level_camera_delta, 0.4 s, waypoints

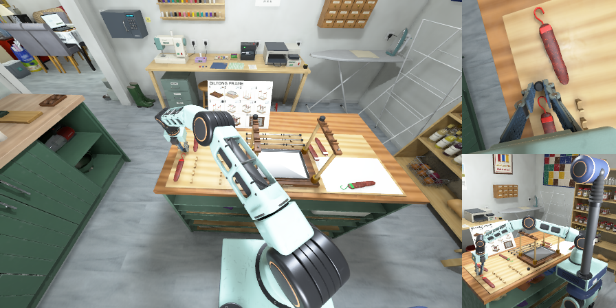R -279 681 621, 1 97 24, 100 -1 -4, 22. Base. Camera 717, 0 76 65, 100 0 0

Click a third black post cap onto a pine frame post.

R530436488499463480478 B500500500
